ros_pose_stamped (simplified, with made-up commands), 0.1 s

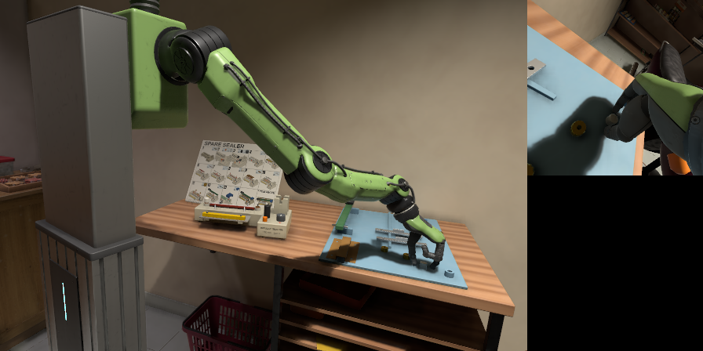R 497 -586 844, 0 0 -100, 26 -97 0, 17, tips 15 24 125, 15 69 126, 7 43 74, -10 40 66. Base. Camera -435 -714 1235, 79 58 -20, 60 -80 4
pose: {position: {x: 0.4970, y: -0.5863, z: 0.8438}, orientation: {x: -0.992, y: -0.129, z: 0.001, w: 0.000}}
gripper: {position: 0.0168}
thumb: {thumb_x: 0.0149, thumb_y: 0.0244, thumb_z: 0.1247}
index: {index_x: 0.0153, index_y: 0.0691, index_z: 0.1258}
middle: {middle_x: 0.0066, middle_y: 0.0433, middle_z: 0.0742}
ring: {ring_x: -0.0100, ring_y: 0.0400, ring_z: 0.0658}
base: {forward: 0.0000, left: 0.0000, turn_left: 0.000}

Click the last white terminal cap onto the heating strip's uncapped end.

pose: {position: {x: 0.4969, y: -0.5865, z: 0.8438}, orientation: {x: -0.992, y: -0.129, z: 0.002, w: -0.001}}
gripper: {position: 0.0065}
thumb: {thumb_x: 0.0149, thumb_y: 0.0314, thumb_z: 0.1247}
index: {index_x: 0.0153, index_y: 0.0621, index_z: 0.1258}
middle: {middle_x: 0.0066, middle_y: 0.0433, middle_z: 0.0740}
ring: {ring_x: -0.0101, ring_y: 0.0400, ring_z: 0.0659}
base: {forward: 0.0001, left: 0.0000, turn_left: 0.000}
